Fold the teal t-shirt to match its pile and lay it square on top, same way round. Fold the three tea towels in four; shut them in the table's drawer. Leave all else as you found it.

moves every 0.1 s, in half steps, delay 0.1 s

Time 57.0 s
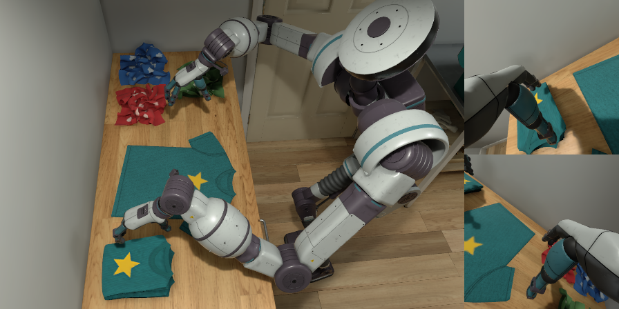C552 R467750513500600500402499480119t521486652i530630654m506630655e547737612 L440775387501600500598499520119t521513652i530370654m506370654e556784362

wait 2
R500502497498500499500
R501502493494502498500
R501504486490502497500e502498501
R502506478487504494500e500496503
R503508474483504492500e500498503
R504510470479506491500e500502497
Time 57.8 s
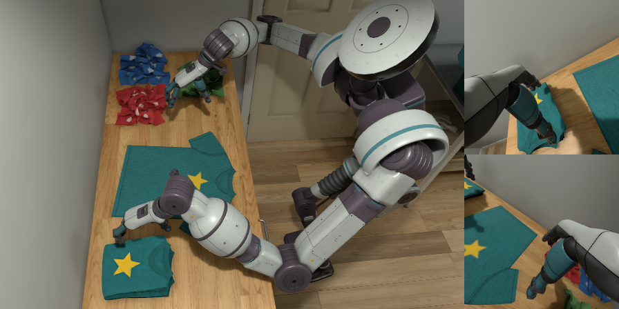C552 R467751510501600495402500481119t521486652i530630654m506630655e546737612 L440775387501600500598499520119t521513652i530370654m506370654e556784362

R504510463475508490500e502502501
R505508458470510486500e502500501
R506506454467512484500e502500501
R507506449462514480500e503500500
R507504447459516477500e503502500
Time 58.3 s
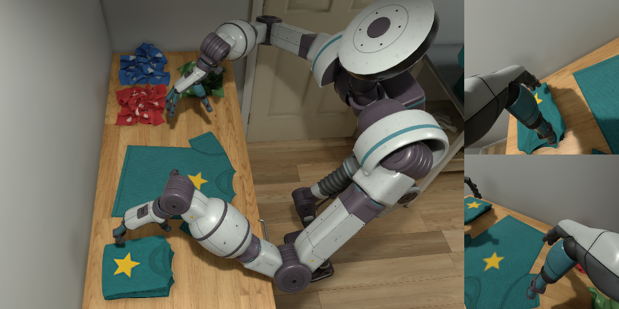C552 R469753499511595471401508487119t521486652i530630654m506630655e546738612 L440775387500600500598499520119t521513652i530370654m506370654e556784362

R507500447457518473500e502502501
R507498444455520469500e500502500
R504492444451522466500e502500501
R501488444449526461500e503498503
R497484449447528457500e504500501
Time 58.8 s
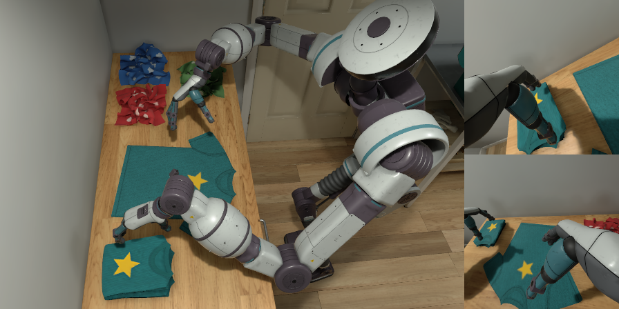C552 R471752483525572436405530496119t521486652i530630654m506630655e546738611 L440775387500600500598500520119t521513652i530370654m506370654e556784362

R492480453446532452500e504502501
R487476459445534448500e504504501
R479474465443536444500e505500504
R469474472442538438500e502502501
R459474480442538435500e502502501
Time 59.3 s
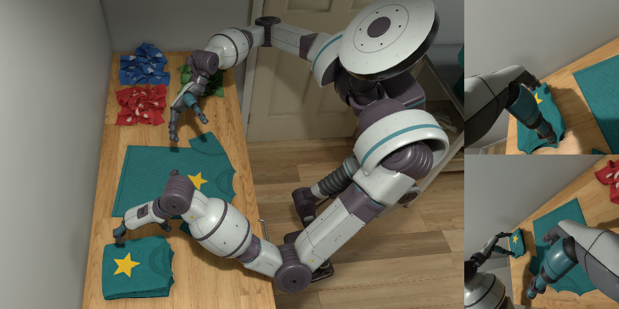C552 R468744470523522405426567497119t521486652i530630654m506630655e546739612 L440775387501600500598499520119t521513652i530370654m506370654e556784362

R452476490440540431500e501504498
R443478500439542425500e503502500
R438476510437540421500e502500501
R437466514433538420500e498500499
R439452515430536418500e494500498
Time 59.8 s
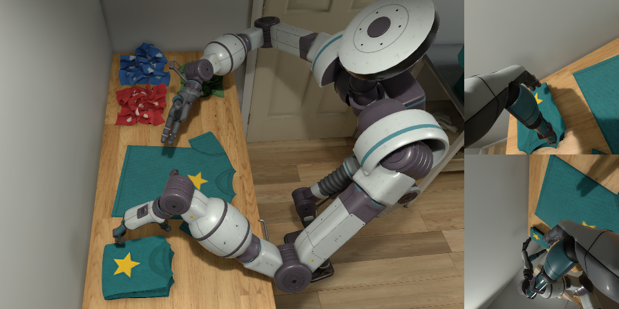C552 R454735468484466407474592471119t521486652i530630654m506630655e546740611 L440775387500600500598499520119t521513652i530370654m506370654e556784362

R446438516429530420500e491500495
R455430515429522422500e489498494
R460428514429518425500e488498493
R462436516429514425500e486498492
R463448517431512424500e486500492
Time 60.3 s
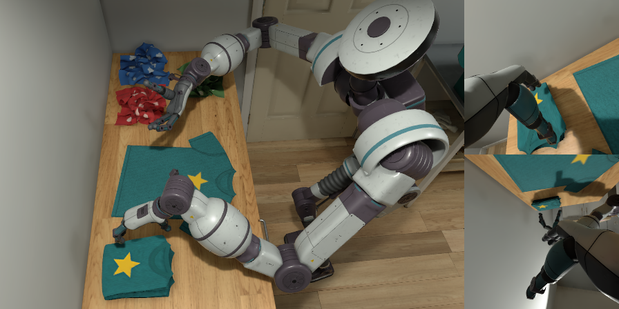C552 R438719474432450446519559421119t521486652i530630654m506630654e544739610 L440775387500600500598500520119t521513652i530370654m506370654e556784362

R465458515432510422500
R469468513432508422500
R473478511432508422500
R477488510435508422500
R483496505436506423500
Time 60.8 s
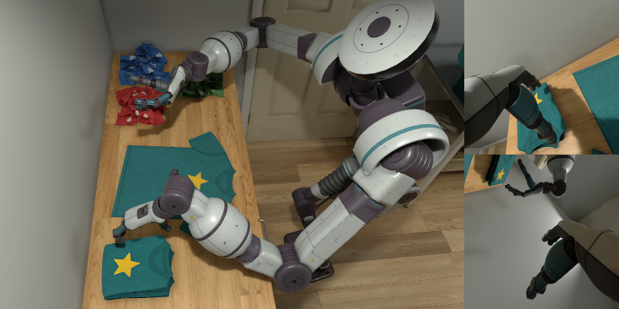C552 R429711479406481473528492404119t521486652i530630654m506630654e540738608 L440775387501600500598499520119t521513652i530370654m506370654e556784362

R489500501436504423500
R495506496438504424500
R501508493442504425500e486498492
R506514489446504426500e487492494
R510518490451506430500e487490494
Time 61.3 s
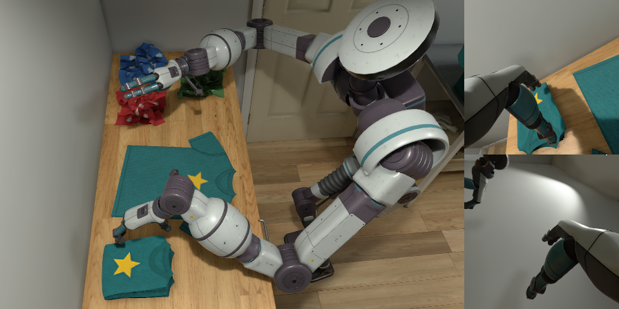C552 R426713479410534474496432427119t521486652i530630654m506630654e537738606 L440775387501600500598499520119t521513652i530370654m506370654e556784362

R509524492460508435500e487492494
R504534498475510442500e487490494
R498544509492510450500e487486494
R496556517507508457500e487482497
R498562524517506463500e489478501
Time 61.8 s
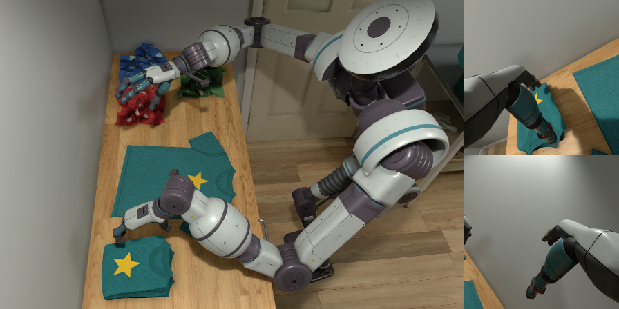C552 R429721477438568461449427454119t521486652i530630654m506630654e533735604 L440775387500600500598499520119t521513652i530370654m506370654e556784362

R501560527524502468500e487476500
R507558529525498469500e488478498
R513554528525496469500
R517546527524494470500
R521540525521492474500
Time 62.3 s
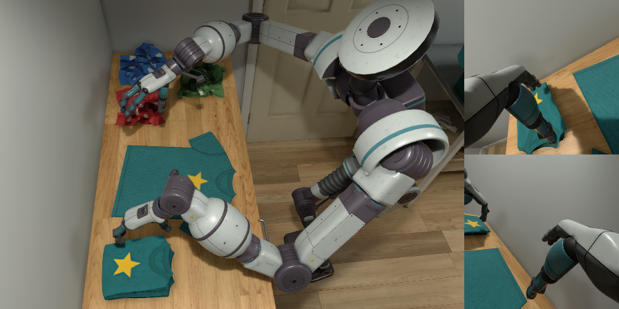C552 R431738485464591477428458445119t521486652i530630654m506630654e531730604 L440775387500600500598499520119t521513652i530370654m506370654e556784362

R524536524520490475500
R525530523519490477500
R525524520516490480500
R523518516512490482500
R522516515511490483500e494484501
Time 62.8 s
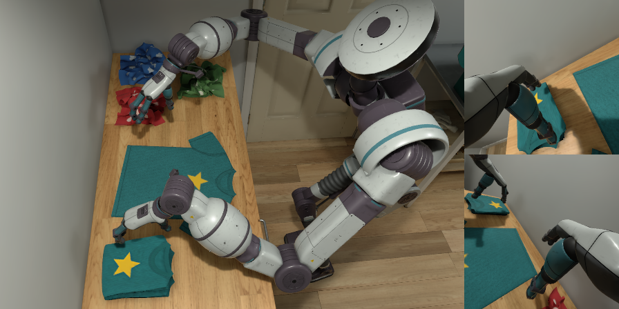C552 R437747491484598491426482435119t521486652i530630654m506630654e529727604 L440775387500600500598499520119t521513652i530370654m506370654e556784362

R521512512510492485500
R518508509507494488500
R515508507506494489500
R509504508503494493500
R506502505502496494500
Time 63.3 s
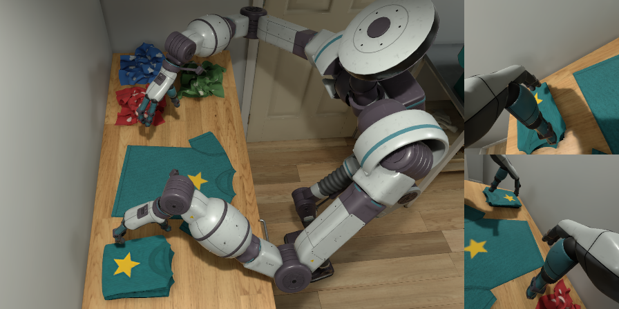C552 R443751494498600499430497428119t521486652i530630654m506630654e528724604 L440775387501600500598499520119t521513652i530370654m506370654e556784362

hold
hold
hold
R491506485500496500500t500503501i500497501m500497500 L514500511500512500500t500497501i500503501m500503500
R483514473500490500500t500506501i500494501m500493500 L531498522500526500500t500494501i500506501m500507500
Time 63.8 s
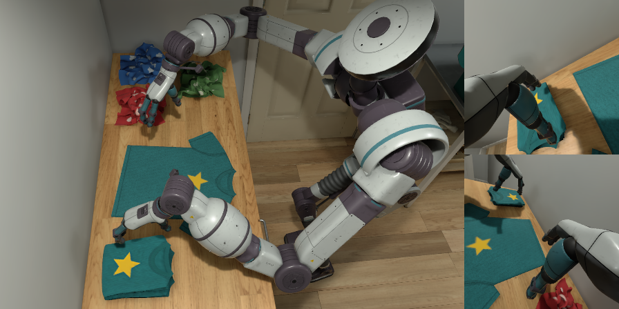C552 R444751495500600500432500427119t521486652i530630654m506630654e527724604 L440775387500600500598499520119t521513652i530370654m506370654e556784362

R478518464500486500500t500509501i500491501m500490500 L539498529500532500500t500491501i500509501m500510500
R476516466502486501500t500510500i500490500m500489500 L538498526500532500500t500490500i500510500m500510500
R478518464502486501500t500510500i500490500m500490500 L539498529500532500500t500490500i500510500m500510500
R476518466500488500500t500511500i500490500m500490500 L539498529501532498500t500489500i500510500m500511500
R478518464500488500500t500511500i500490500m500489500e474508469 L537500530501532498500t500489500i500510500m500511500
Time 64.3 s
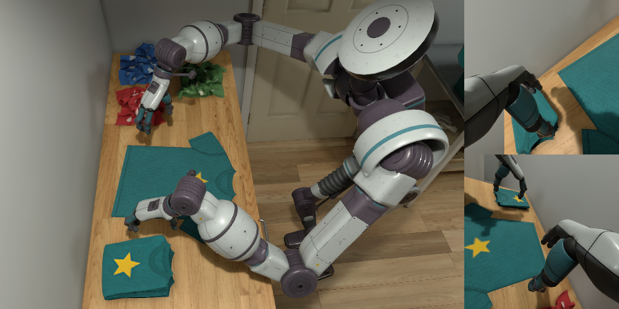C552 R439755487500600500440500420097t522499653i530616655m506617654e521728596 L449774393500600500600500495097t522501653i530384655m506383654e561786359

R478516464499488502500t500511500i500490500m500489500 L537498530501532498500t500489500i500510500m500511500
R476516466499486502500t500511500i500489500m500489500 L539498529501532498500t500489500i500511500m500511500
R478518467500486500500t500511500i500489500m500489500 L539498529501532498500t500489500i500511500m500511500
R478518467500486500500t500510500i500490500m500494500 L537500527501532498500t500490500i500510500m500506500
R476518466500488500500t500502500i500496500m500495500 L539498529501534498500t500498500i500504500m500505500
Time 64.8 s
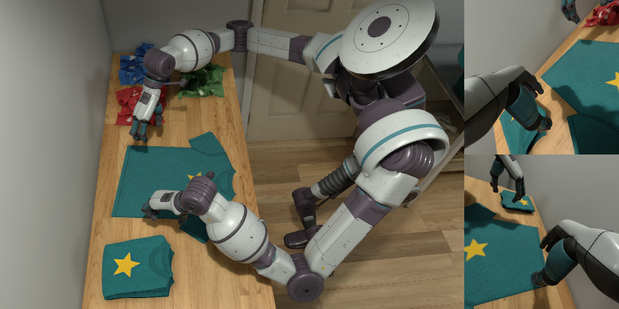C552 R433759478500600500450500414063t522516653i530599655m506600655e514731587 L458774400500600500595500468063t522484653i530401655m506400655e565787356

R476518466500488500500t500502500i500497500m500496500 L539498529501534498500t500498500i500503500m500504500
R478516464499488502500t500498500m499500500 L539498529500532500500t500502500m500501500
R479516465499488502500t500508499i500493499m500498499 L539498529500532500500t500492499i500507499m500502499
R479518465500486500500t500501500i500499500m500499500 L539498529501532498500t500499500i500501500m500501500
R476516466502486501500t500503500i500499500 L537498527501532498500t500498500i500501500
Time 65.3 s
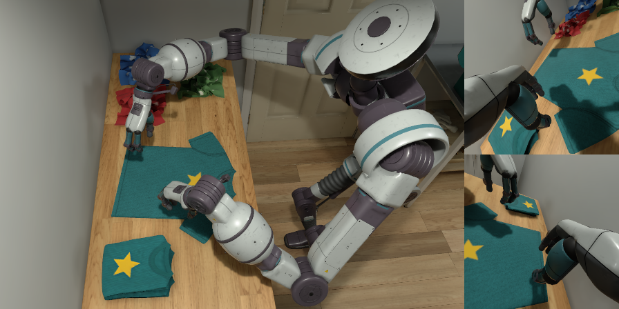C552 R427764469500600500460500408052t522521653i530592655m505595654e508734577 L468773408499600499582500442052t522479653i530408655m506406654e568787353

R476518466502488501500t500499500i500503500 L537498527501532498500i500497500
R478516464499488502500 L536498529501532498500
R478518464500486500500 L536500529501532498500
R477526461500486500500 L537512527501530498500
R480534455500488500500 L537524524501530498500e515514504
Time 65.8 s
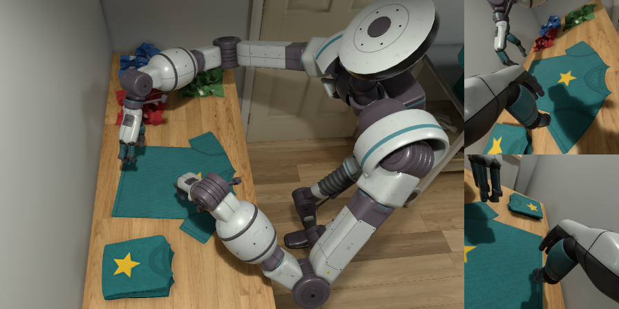C552 R422768460500600500471500404050t522523653i530593654m506594654e502736566 L478773415500600500562500422050t522477653i530407654m506407654e569787352

R482540452499488502500e481510454 L536534522501530498500
R480538451500486503500 L535534523501530498500
R480536451502486501500 L537532524500530500500
R482538449500486500500 L537532524500530500500
R480538451500488500500 L536534522500530497500
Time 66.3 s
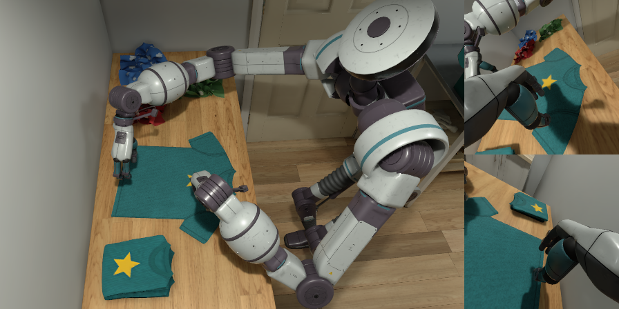C552 R416778448500600500483500401050t522523653i530593654m506594654e497739553 L487780421499600500539500408050t522477653i530407654m506407654e573790352

R482538452499488502500 L535532523500530497500
R482538452499488502500 L535532523501530498500
R482540452499486502500 L537532524500530500500
R480538451502486501500 L535532523500530500500e510498488
R481536454502488501500 L534530522501528498500e506486474
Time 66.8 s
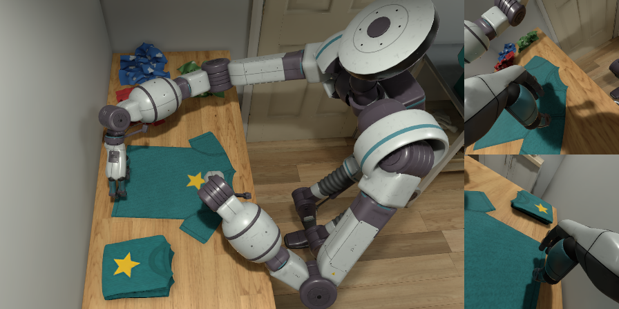C552 R412788436500600499494499400050t522523653i530593654m506594654e493742536 L496788427500600500514500401050t522477653i530407654m506407654e577792352

R488522470 L520520513501518498500e502484476
R496510489 L509508505
hold
hold
hold
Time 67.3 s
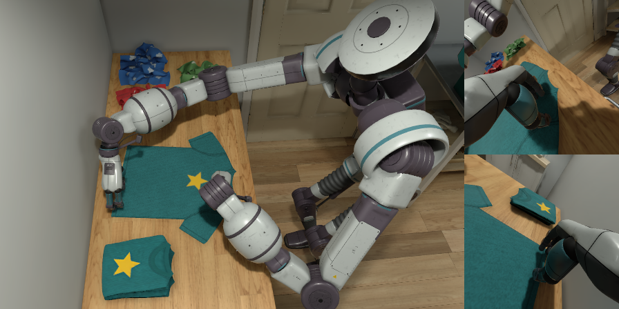C552 R409792430500600500500500400050t522523653i530593654m506594654e492742527 L501792430500600500500500400050t522477653i530407654m506407654e578790348

R500500500500498500500
L498502499
R500500500
hold
hold
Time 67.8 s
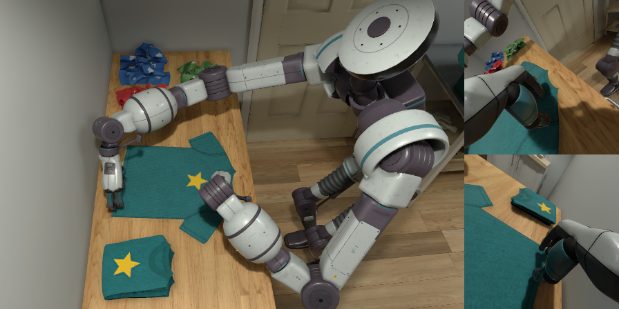C552 R409792430500600500501500400050t522523653i530593654m506594654e492742527 L501792430500600500500500400050t522477653i530407654m506407654e578790348

R500512500 L499510504
R502522501 L500522510
R502530504 L500530513
R502526504 L500526513
R502518504 L500516510
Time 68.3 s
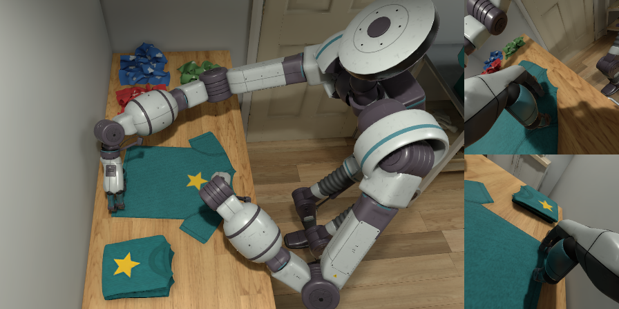C552 R409797430500600500501500400050t522523653i530593654m506594654e492744526 L501797432500600500500500400050t522477653i530407654m506407654e579791349

hold
R500500500
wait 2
R500504500 L498502499
R500506500 L500504500
R500508500 L500506500
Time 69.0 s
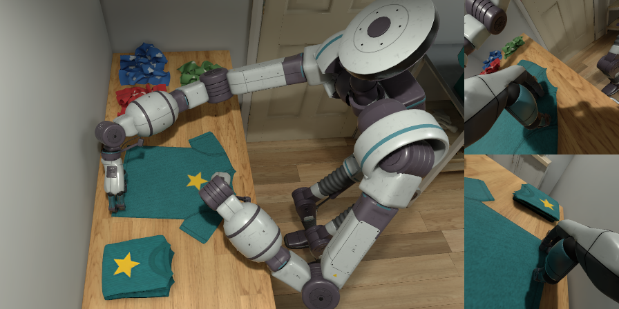C552 R410798430500600500501500400050t522523653i530593654m506594654e493745526 L501798433500600500500500400050t522477653i530407654m506407654e579792350

L500508500
L498508499
R500508500 L498506499
Rt499500501 L498506499
Rt499501501 L500506500
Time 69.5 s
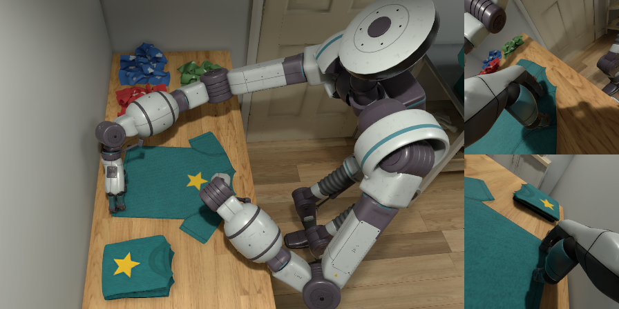C552 R410798430499600500501500400050t522522653i530593654m506593654e493745526 L501800433500600500500500400050t522477653i530407654m506407654e580792350

L500508500
hold
Ri501501501
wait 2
Rt500505500i500497500m500497501 Lt500496500i500503500m500503500
Rt500506499i500493499m500495500 Lt500495500i500504500m500505500
Rt500506500m500495500
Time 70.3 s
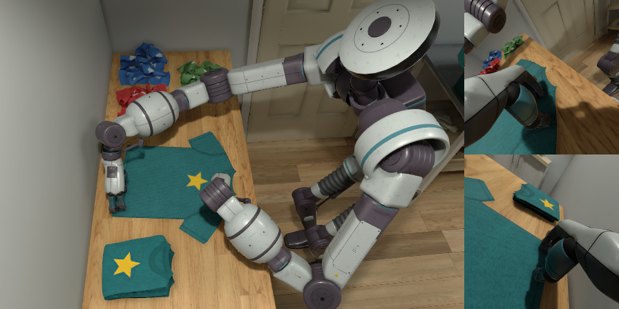C552 R410798430499600500500500400049t521523654i530593655m506593655e493745526 L501800433500600500500500400049t521477653i530407654m506407654e580792350

Rt500506500i500494500m500494500 L498506499t500496500i500504500m500505500
Ri500496500m500495500 Lt500496500i500504500m500505500
Rt500506499i500496500m500495500 Lt500496500i500504500m500505500
Rt500507499i500495500m500495500 Lt500496500i500504500m500505500
Ri500495500m500495500 Lt500496500i500504500m500505500
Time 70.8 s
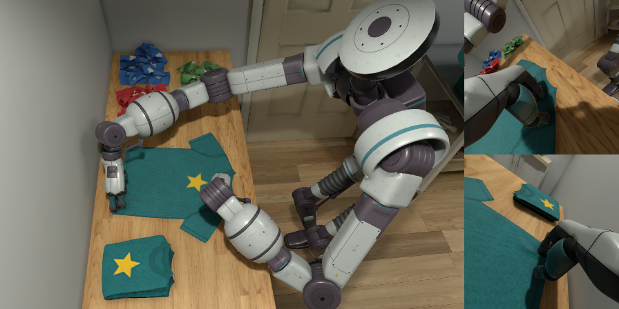C552 R410798430499600500501500400036t521529654i530585655m506585655e493745526 L501800433500600500500500400038t521472653i530413654m506414654e580792350

R499508502i500495500m500495500 Lt500495500i500504500m500505500
Rt500504500i500495500m500495500 Lt500495500i500504500m500505500
Ri500495500m500495500 Lt500495500i500504500m500505500
Rt500504500i500495500m500495500 Lt500495500m500505500
Rt500504500i500495500m500495500 Lt500495500i500504501m500505500
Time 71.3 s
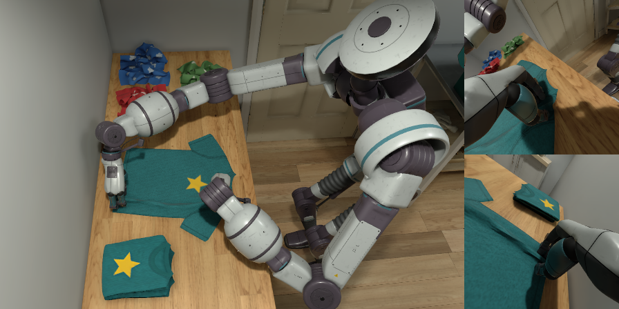C552 R410798430499600500501500400021t521536653i530577655m506577654e493745526 L501800433500600500500500400026t521466653i529419654m506421655e580792350

Rt500505500i500495500m500495500 Lt501495500m500505500
R500510500t500505500i500495500m500495500 Lt501495500i500504500m500506500
Rt500505500i500494500m500495500 Lt500495500i500506500m500506500
Rt500506500i500494500m500495500 Lt500495500i500506500m500506500
R499510502t500506500i500493500m500495500 Lt500495500i501505500m500506500
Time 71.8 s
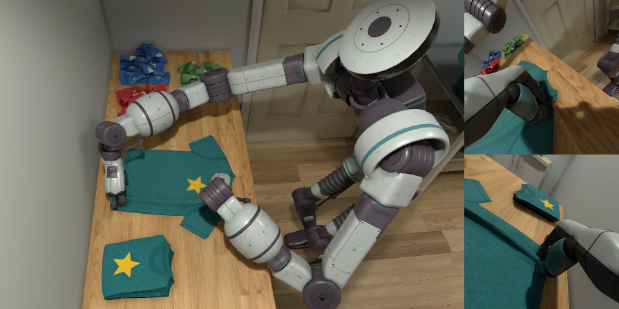C552 R410798430499600500501500400010t521540653i530571655m506570655e493745526 L501800433500600500500500400014t521460654i529424655m506428655e580792350

R499508502t500507500i500493499m500495500 Lt500494500i501506500m500506500
Rt500508499i500493498m500494499 Lt500494500i500506500m500506500
R499510502t500508499 Lt500493499i500506500m500506499
Rt501510497i499493498 Lt500497499i500507499m500501499
Rt502523492i499484494m501493496 Lt501489497i500506498m500504498
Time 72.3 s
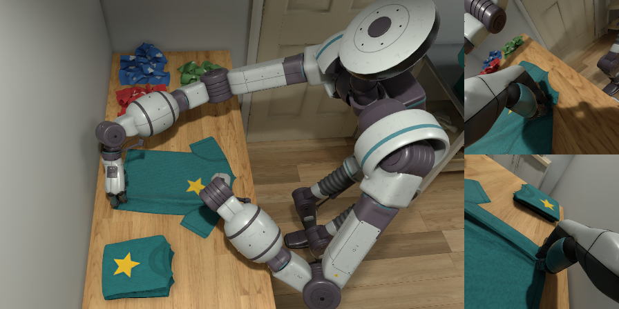C552 R410798430500600500501500400000t521544654i530564655m506564655e493745526 L501800433500600500500500400002t521456654i530432655m506435656e580792350

R497508500t504536485i498475489m501489494 Lt503476492i499514494m500509496
Rt505539482i498474487m501488493 Lt504464485i499521490m501513494
Ri497474488 L498506499t505460483i498524489m501514493
R500508500
Lt507461483
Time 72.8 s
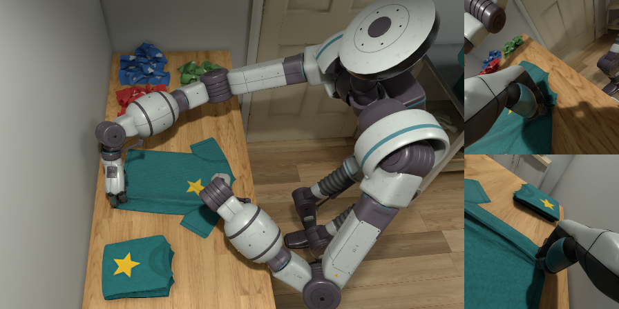C552 R410798430500600500501500400000t522546654i531563655m506561653e493745526 L501800433500600500500500400000t519455654i526435655m505438655e580792350

R499510502m501490495 Lt505461482
hold
R499508502
Rt504539483 L501508498
hold
hold
R499510502 L500506500
hold
hold
R499508502
hold
L500508500
hold
R499510502 L500506500
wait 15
R500500503 L502498501
R499492504 L500490503
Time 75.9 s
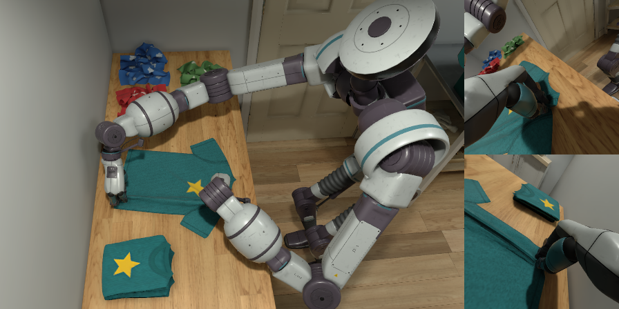C552 R410798430500600500501500400000t522545654i531563655m505560653e493745526 L501800433500600500500500400000t521454654i532435655m503439654e580792350

R498486506498502499500 L499484504
R499480504 L501480506
R499480504 L502480504
R501478506 L501478506500498500500
R500472516501500498500 L500472516
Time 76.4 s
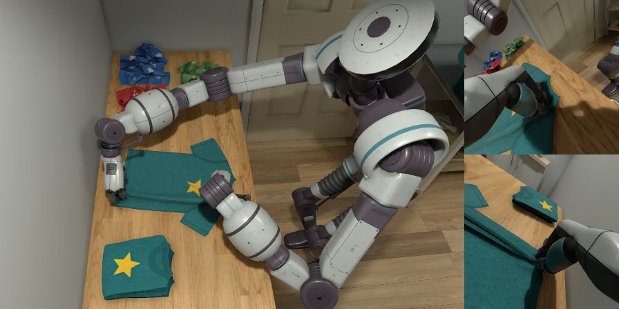C552 R410795431500600500500500400000t522545654i531563655m505560653e493744528 L501796434500600500500500400000t521453654i532436655m504439654e578791350

R500464526 L500464528
R498458534 L501460534
R500460536 L501460534
R499460533 L501462534
R499460533 L501460534
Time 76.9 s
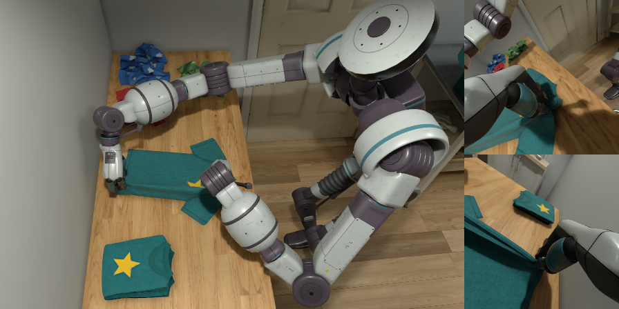C552 R410787437500600500500500400000t522545654i531563655m505560653e492741533 L501788439500600500501500400000t521453654i532436655m504439654e571790354

R498460534 L501460534e461482510
R501460534e499480530 L500458536e455468495
R500460536e499478530 L501460534e457470499
R499458533 L499460533
R499458533 L499460533
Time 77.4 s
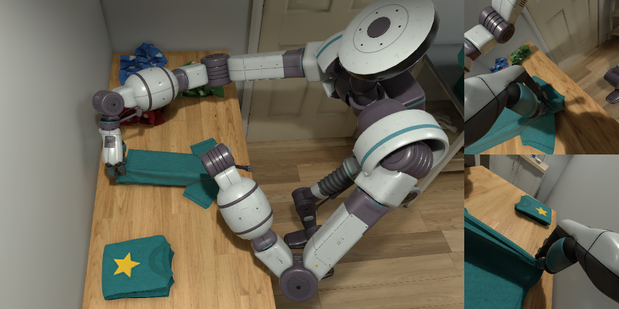C552 R410777446501600500500500400000t522545654i531563655m505560653e492736541 L501778448500600500501500400000t521453654i532436655m504439654e560784356

R501460534 L499460533
R500462536 L501460534e461472510
R500460536 L500460536e457458496
R499458533 L501458534e458460502
R499458533 L499460533
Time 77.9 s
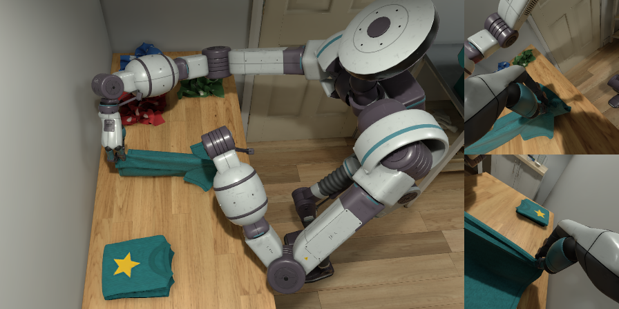C552 R410765455500600500500500400000t522545654i531563655m505560653e493732547 L501766458500600500501500400000t521453654i532436655m504439654e550778359

R499460533 L501460534
R499462533 L499462533
R499476520 L501476521
hold
hold
